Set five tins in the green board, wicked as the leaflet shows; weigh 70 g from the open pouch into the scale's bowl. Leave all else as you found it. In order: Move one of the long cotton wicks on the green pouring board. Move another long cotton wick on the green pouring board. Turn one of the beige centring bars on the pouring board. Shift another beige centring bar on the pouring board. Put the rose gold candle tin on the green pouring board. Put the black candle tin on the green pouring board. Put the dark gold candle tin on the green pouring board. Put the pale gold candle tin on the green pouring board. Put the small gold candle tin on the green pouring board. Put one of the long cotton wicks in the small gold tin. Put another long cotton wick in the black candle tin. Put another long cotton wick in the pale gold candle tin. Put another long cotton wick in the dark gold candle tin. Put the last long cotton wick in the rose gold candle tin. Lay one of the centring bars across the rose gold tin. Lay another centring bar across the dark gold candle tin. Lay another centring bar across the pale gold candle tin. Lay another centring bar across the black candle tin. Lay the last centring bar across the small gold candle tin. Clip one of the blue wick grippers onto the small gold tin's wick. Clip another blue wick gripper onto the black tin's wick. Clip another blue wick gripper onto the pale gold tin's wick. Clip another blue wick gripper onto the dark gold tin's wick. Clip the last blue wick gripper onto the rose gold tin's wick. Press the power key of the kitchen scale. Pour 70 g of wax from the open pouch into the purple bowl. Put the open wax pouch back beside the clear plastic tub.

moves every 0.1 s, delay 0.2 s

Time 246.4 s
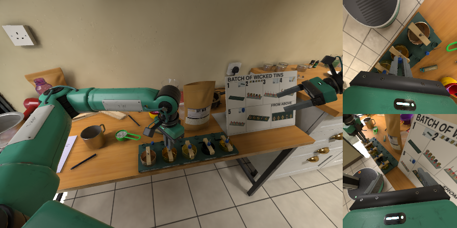C538 R609573362428564526534500594100e645527254 L497608334500600500434500575012e405563344 E518538

L499509499
L499509499
L499508499
L499507499
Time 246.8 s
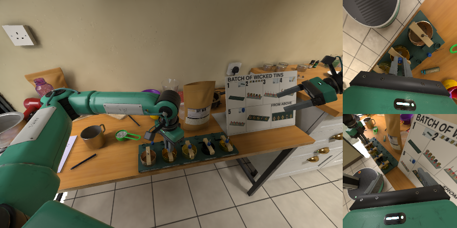C538 R609573362428564526534500594100e645527254 L497613333500600500434500575012e405565344 E518538

hold
hold
hold
L499500500
L499493500
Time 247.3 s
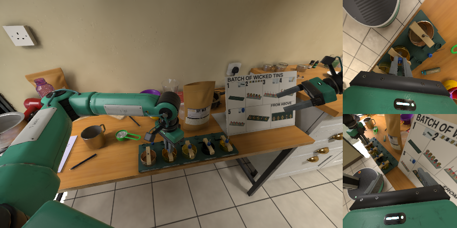C538 R609573362428564526534500594100e645527255 L497613334500600500434500575012e405566344 E518538

L498492500
L498495500
L499501500
L500505500
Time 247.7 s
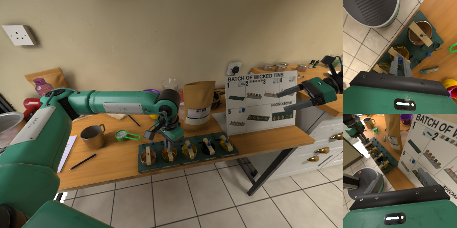C538 R609573362428564526534501594100e645527254 L497611334500600500434500575012e405565344 E518538

L500508500
L499509500
L499506499
hold
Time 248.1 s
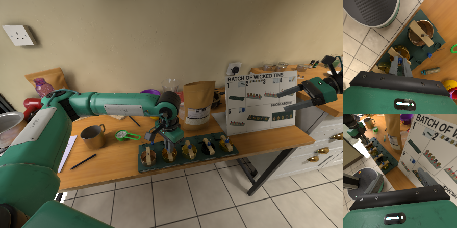C538 R609573362428564526534500594100e645527254 L497614334500600499434500575012e405566344 E518538

hold
L499499500
L500497500
L501496500
L501497499
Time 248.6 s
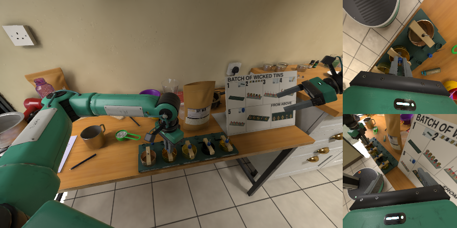C538 R609573362428564526534500594100e645527254 L497614334500600500434500575012e405566344 E518538

L500501499
L499504499
hold
hold
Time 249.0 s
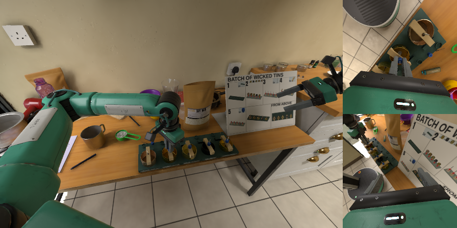C538 R609573362428564526534500594100e645527254 L497614334500600500434500575012e405566344 E518538

hold
L499501500500500500514
L499501500500500500510
hold
L500500499
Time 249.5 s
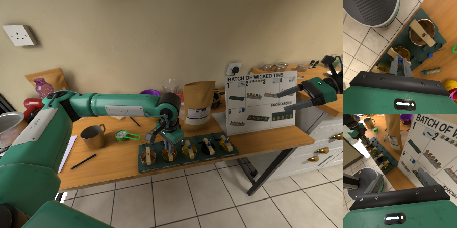C538 R609573362428564526534500594100e645527254 L497614334500600500434500575025e405567344 E518538

L500495499e501494501
L501486499
L501480499
L500479498
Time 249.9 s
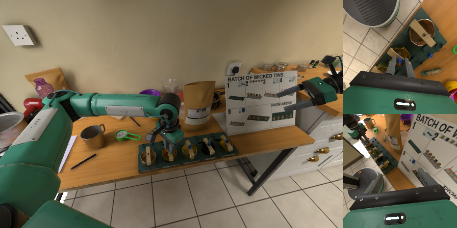C538 R609572362428564526534500594100e645527254 L497612334500600500434500575022e405563344 E518538

L492482504
L480485515
L469491525
L461496530
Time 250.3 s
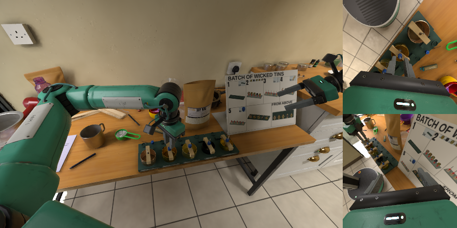C538 R609572362428564526534500594100e645527254 L497605335500600500434500575022e405560344 E518538

L461507530
L466520526e472507483
L476529519
L488530509
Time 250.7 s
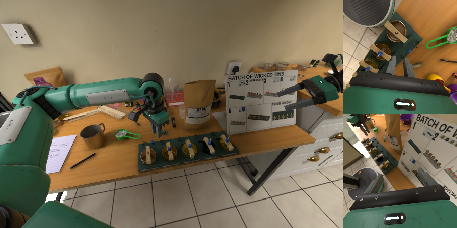C538 R609572362428564526534500594100e645526254 L481605348500600499434501575022e388562335 E518538

L497525502
L501513500
hold
hold
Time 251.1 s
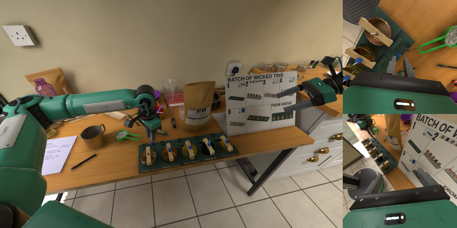C538 R609573362428564526534501594100e645527254 L476618352500600499434500575022e385567333 E518538

L500499499
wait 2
L500501499
L501505498
L501513498
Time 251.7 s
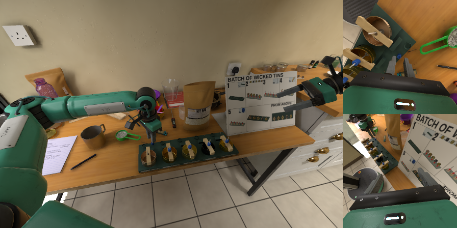C538 R609573362428564526534500594100e645527254 L476618352500600500434500575022e385567334 E518538

L501519498
L500515499
L500507499
L500502499
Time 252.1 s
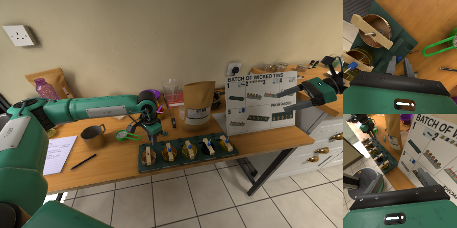C538 R609573362428564526534500594100e645527254 L477624351500600500434500575022e386570334 E518538

hold
hold
L499499499500500500478
hold
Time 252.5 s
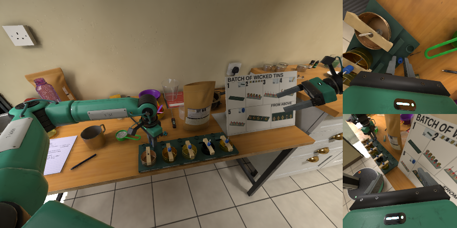C538 R609573362428564526534500594100e645527254 L477626351500600500434500575022e386570334 E518538

hold
hold
L500498499
L500492500
L499483500
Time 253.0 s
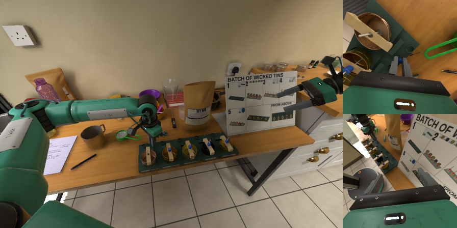C538 R609573362428564526534500594100e645527254 L477625351500600500434500575012e386570333 E518538

L499472499
L498463498
L498457496
L497456492e500481501
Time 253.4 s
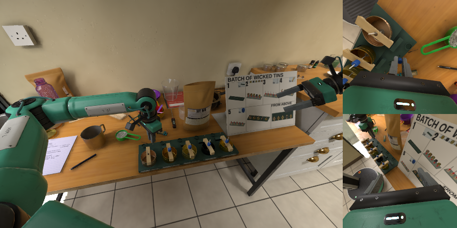C538 R609573362428564526534500594100e645527254 L477617351500600500434500575012e385568334 E518538

Re498501503 L498461481e499481500
L499471470
L499485461
L499496458
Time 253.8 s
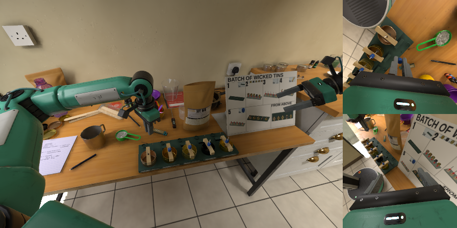C538 R609573362428564526534500594100e645527254 L476599344500600500434500575012e385559333 E518538

L500507466
L501513478
L500511489
L499505495
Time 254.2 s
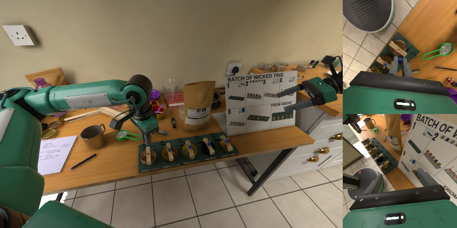C538 R609573362428564526534500594100e645527255 L476600331500600500434500575012e384559333 E518538

L499501498
hold
hold
L498501499
L496503499
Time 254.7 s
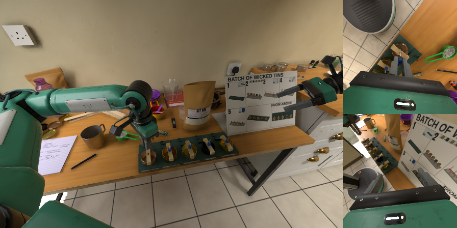C538 R609573362428564526534500594100e645527254 L476602329500600500434500575012e384560333 E518538

L497505499
L498506499
L499504499
hold
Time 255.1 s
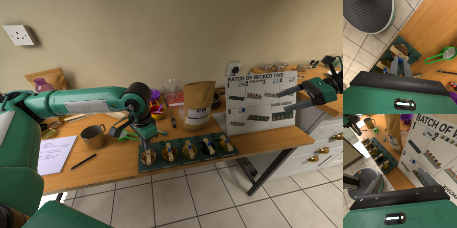C538 R609573362428564526534500594100e645527254 L475604329500600499434500575012e383561332 E518538

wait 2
L499500500
L499502500
L499504499
L500506499
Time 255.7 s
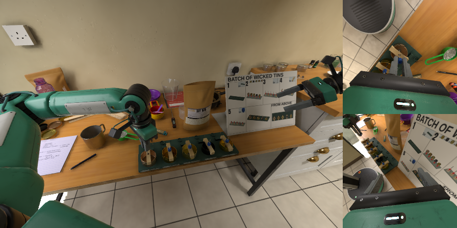C538 R609573362428564526534500594100e645527254 L475605330500600500434500575012e383562332 E518538

L500506500
L500504501
hold
hold
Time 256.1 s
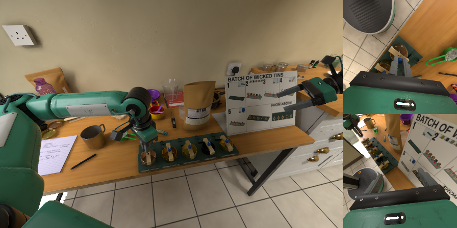C538 R609573362428564526534500594100e645527254 L475607330500600499434500575012e383563332 E518538

hold
L501505499
L503512498
L502513498
L500510499
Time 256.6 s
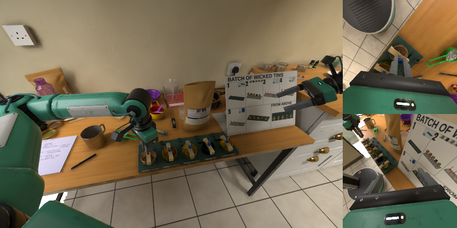C538 R609573362428564526534500594100e645527254 L475610330500600499434500575012e383564332 E518538

L500509500e499500500
L500509501e500502500
Re500504502 L501505501e501502500
L500502499
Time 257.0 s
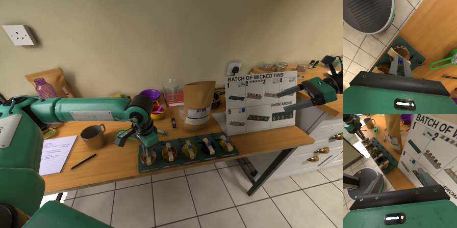C538 R609573362428564526534500594100e645527254 L476615330500600500434500575012e383565332 E518538

hold
hold
L500498499
L500494499
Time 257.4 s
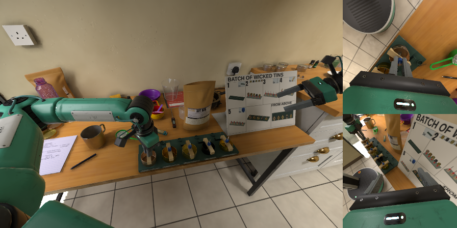C538 R609573362428564526534500594100e645528255 L476614330500600500434500575012e383565332 E518538

L500493498
L499495497
L499500498
L500504499
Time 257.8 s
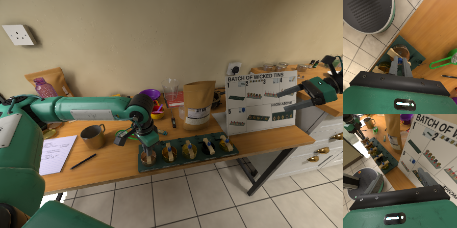C538 R609573362428564526534500594100e645528254 L476613330500600500434500575012e383564332 E518538

hold
hold
hold
L499502499
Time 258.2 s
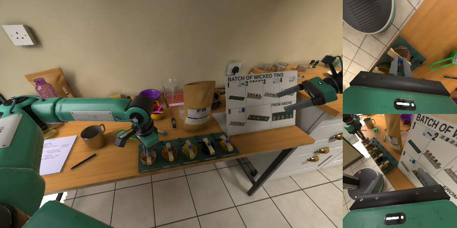C538 R609573362428564526534500594100e645528254 L476614329500600500434500575012e383565332 E518538

L499504500
hold
hold
hold
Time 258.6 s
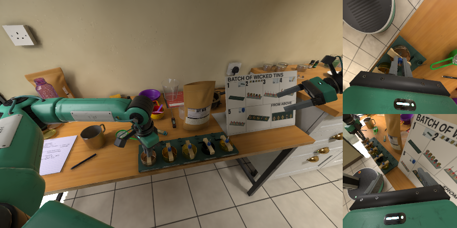C538 R609573362428564526534500594100e645528255 L476614330500600500434500575012e383565333 E518538

L499503499500500500514
L499503499500500500510
hold
hold
L500496499
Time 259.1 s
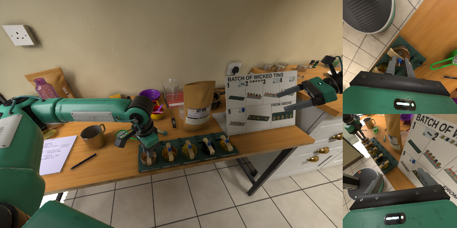C538 R609573362428564526534500594100e645528255 L476614330500600500434500575023e383565332 E518538

L500486499
L500473499
L499462498
L498462498
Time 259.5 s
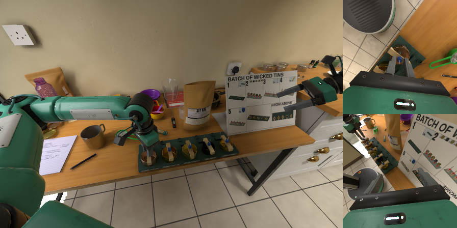C538 R609573362428564526534500594100e645528254 L476609329500600500434500575022e384563333 E518538

L498472500
L499483501
L500490500
L500494499
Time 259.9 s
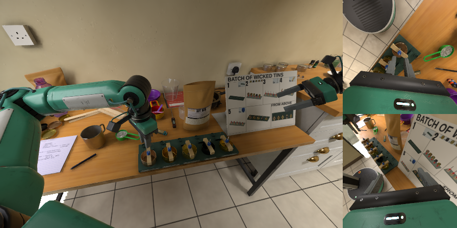C538 R609573362428564526534500594100e645528254 L475597330500600500434500575022e384558333 E518538

hold
hold
hold
R499498499 L499499500e501497500
R499495499 L499496500e501495500
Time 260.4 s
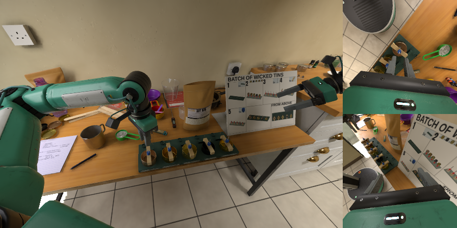C538 R609573362428564526534500594100e645528254 L476595330500600500434500575022e384557333 E518538

R500491499 L500492499e500490500
R500488499e499492503 L500488498e501488500
R499483499e499485503 L500483499e501485501
R499479498e499481503 L499479499e501481501
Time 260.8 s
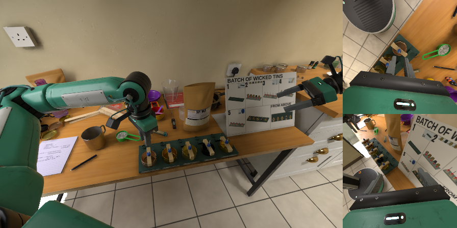C538 R609573362428564526534500594100e645528254 L476596330500600500434500575022e384557333 E518538

R499477498e499480503 L499477499e501479500
R500473499e498479503 L499473499e501478501
R500475499e498480503 L500475500e501479501
R499479499e499482503 L500480499e501482501
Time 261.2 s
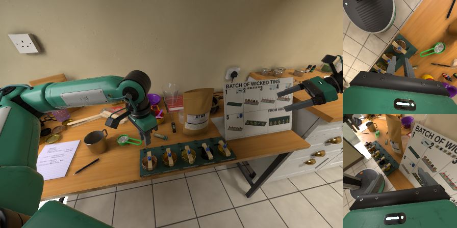C538 R609572362428564526534500594100e645527254 L475594330500600500434500575022e384556333 E518538

R499480499e499482503 L500481499e501482501
R500480499e499482503 L499480499e501482501
R500480499e499482503 L499480499e501481500
R499479499e499482504 L499480499e501481501
